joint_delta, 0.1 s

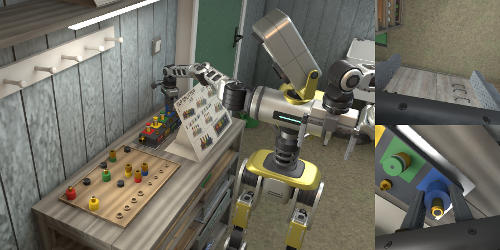R joints 96 138 -128 28 119 -71 103, -285 -677 900, 0 0 -100, -60 -80 0, 36. L joints 152 27 -121 88 -38 98 -131, 381 135 1312, 0 0 -100, 0 100 0, 110. Torso joints 476. Base. Camera 1304 151 1857, -79 -35 -51, -44 90 6

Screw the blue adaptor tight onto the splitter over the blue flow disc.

R505493485485515500746491 L500501500503500498501500 T501 B500500500
